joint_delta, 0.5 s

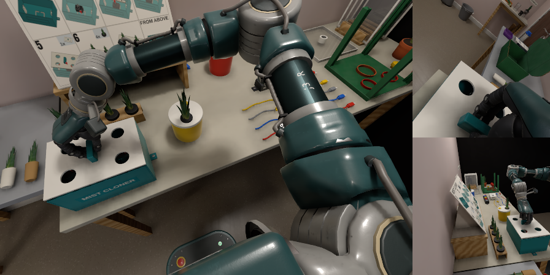R joints 99 17 -102 101 103 -42 -12, 439 170 144, 1 2 -100, 0 100 2, 11, tips 15 33 124, 25 58 125, 6 59 125, -10 43 56, -22 42 51. Torso joints 669. Base. Head -22 57. Camera 119 -27 556, 50 -20 -84, -37 -93 0

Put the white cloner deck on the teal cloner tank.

R491499497497494504494489t502515495i498492497m500493497r500500500l501499501 B500500500 E500500
